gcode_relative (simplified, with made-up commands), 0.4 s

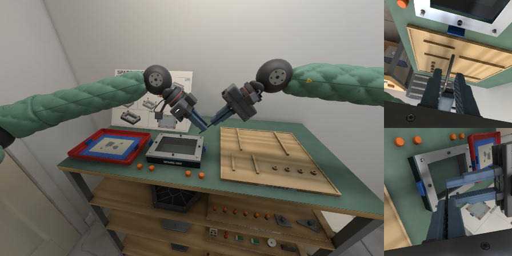R 558 -145 155, 18 68 -71, 20 68 71, 3. L 562 -106 137, -20 -68 -71, 96 -27 -1, 20. Base. Camera 150 -14 379, 85 -11 -51, -13 -99 0

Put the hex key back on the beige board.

T1 G91 G1 X-0.3 Y0.3 Z0.2 A0.0 B0.0 C0.0 S0.0
T2 G91 G1 X-0.8 Y-3.2 Z-3.3
